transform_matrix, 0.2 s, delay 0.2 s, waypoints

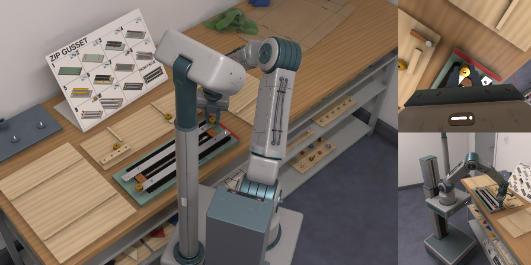R 471 264 43, 1 0 -100, 18 -98 1, 25. Base. Camera -816 -141 1379, 65 23 -72, 34 -94 0
matrix: 0.983 0.183 0.011 0.471 0.183 -0.983 -0.004 0.264 0.011 0.006 -1.000 0.043; gripper: 0.025
base: 0.000 0.000 0.000

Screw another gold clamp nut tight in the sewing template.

matrix: 0.953 -0.302 0.015 0.472 -0.301 -0.953 -0.004 0.264 0.016 -0.001 -1.000 0.042; gripper: 0.014
base: 0.000 0.000 0.001
